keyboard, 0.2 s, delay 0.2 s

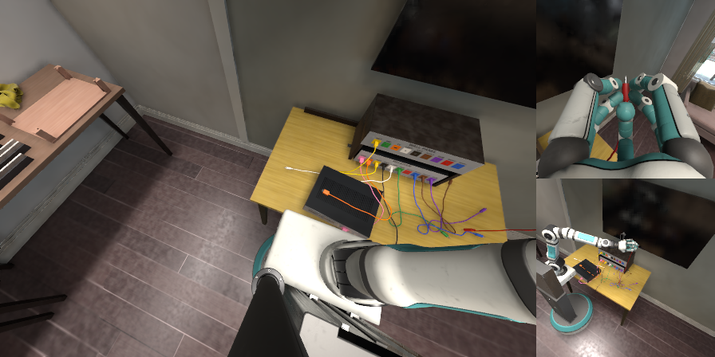R 926 153 66, 97 6 25, 15 66 -73, 20, tips 0 -22 147, 22 -7 146, 10 6 145, 12 -17 93, -9 -5 143. Base. Camera 1638, 0 91 42, 100 0 0

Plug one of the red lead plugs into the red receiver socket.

> d5 f17 s6 q1 j1 x14
